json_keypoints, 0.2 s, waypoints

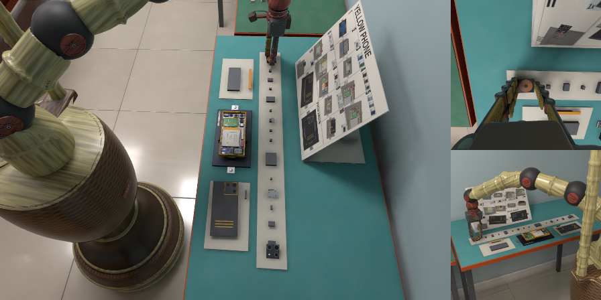R 586 591 30, 0 -1 -100, 19 -98 1, 39. Base. Camera 612 -294 835, -13 49 -86, 98 19 -3
{"arm": {"points": [586.6, 591.9, 149.9, 580.7, 620.1, 29.7, 592.2, 562.0, 30.1]}, "base": [0.0, 0.0, 0.000]}

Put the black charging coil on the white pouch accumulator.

{"arm": {"points": [585.2, 586.8, 167.4, 580.9, 612.9, 47.4, 591.2, 560.5, 47.5]}}
